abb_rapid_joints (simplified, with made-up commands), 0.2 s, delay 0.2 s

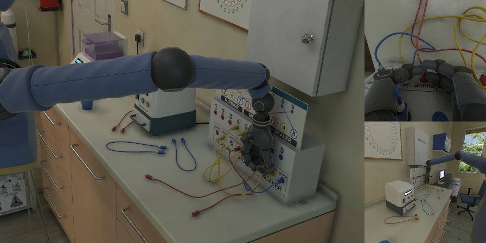R joints 114 38 -128 80 -68 21 29, 908 -398 985, 5 1 -100, -20 98 0, 0, tips 0 -12 160, 15 2 159, -15 12 161. Torso joints 686. Base. Camera 79 -1747 1909, 33 84 -44, 94 -34 5
MoveAbsJ [114.1,38.3,-128.2,80.4,-67.8,20.5,29.0], v10, fine, tool0;
g_MoveTo 0.0;
Set_thumb [0.0,-12.0,159.7];
Set_index [15.2,2.4,159.4];
Set_middle [-15.2,12.5,161.3];
Set_torso [686.3];
Set_base [0.0,0.0,0.0];

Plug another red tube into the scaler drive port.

MoveAbsJ [113.8,37.8,-128.1,79.4,-67.8,20.8,28.7], v20, fine, tool0;
g_MoveTo 15.1;
Set_thumb [0.0,-20.4,158.6];
Set_index [15.2,18.4,159.9];
Set_middle [-15.2,17.5,160.1];
Set_base [-0.1,0.0,0.0];
